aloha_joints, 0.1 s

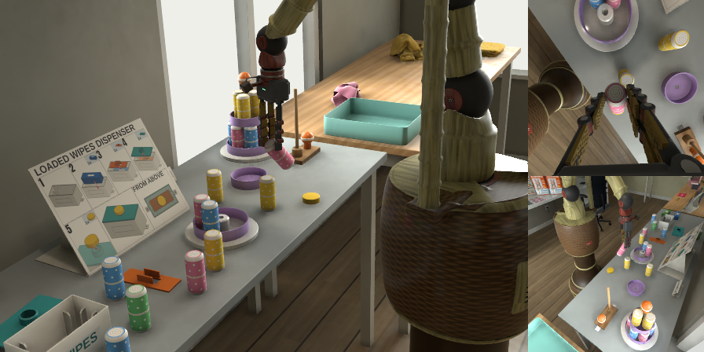R joints -10 11 34 94 3 40 107, 560 106 219, 1 3 -100, 99 -16 0, 38. Torso joints 281. Camera -828 1301 901, 71 -59 -39, -65 -75 -5
[-0.179, 0.184, 0.593, 1.645, 0.051, 0.702, 1.871, 0.29, 0.281]

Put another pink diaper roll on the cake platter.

[-0.192, 0.131, 0.606, 1.686, 0.242, 0.658, 1.858, 0.27, 0.281]
